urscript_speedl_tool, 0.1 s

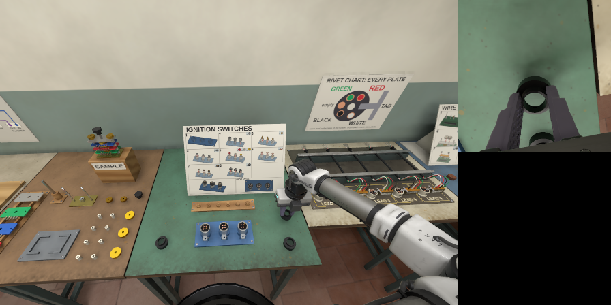R 218 637 381, 0 100 1, 100 0 5, 27. Base. Camera 684, 0 66 75, 100 0 0

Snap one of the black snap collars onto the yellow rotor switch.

speedl(in_tool([-0.025, -0.122, -0.152, 0.00, 0.00, 0.00]), a=5)
rq_move(211)
set_base([0.000, 0.000, 0.00])
